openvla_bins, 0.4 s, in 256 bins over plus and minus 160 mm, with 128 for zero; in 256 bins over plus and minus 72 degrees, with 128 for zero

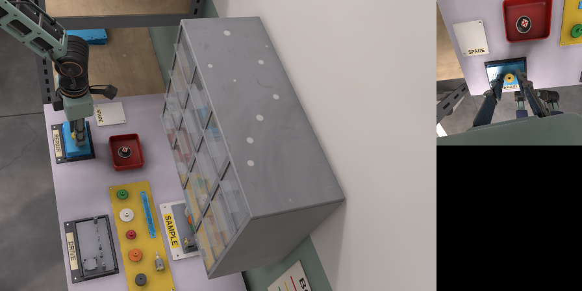R -363 -33 1154, -22 53 82, 42 81 -41, 34. Base. Camera 1059, 22 -53 -81

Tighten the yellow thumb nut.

127 129 128 142 93 73 62 128 128 128
